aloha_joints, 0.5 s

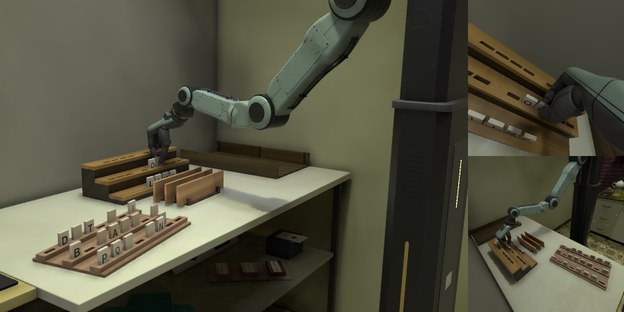R joints 8 38 62 6 -59 -8, 830 -73 98, 6 0 -100, 100 -2 6, 0, tips 20 43 149, 22 69 151, 8 53 78, -13 50 69. Torso joints 647. Base. Camera -456 1198 477, 59 -78 -20, -80 -60 1
[0.146, 0.655, 1.079, 0.096, -1.037, -0.147, 0.00, 0.020, 0.043, 0.149, 0.022, 0.069, 0.151, 0.008, 0.053, 0.078, -0.013, 0.050, 0.069, 0.647, 0.000, 0.000, 0.000]

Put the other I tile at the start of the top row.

[0.113, 0.606, 1.262, 0.078, -1.167, -0.116, 0.06, 0.020, 0.037, 0.149, 0.021, 0.075, 0.150, 0.008, 0.050, 0.085, -0.013, 0.048, 0.078, 0.647, 0.000, 0.000, 0.000]
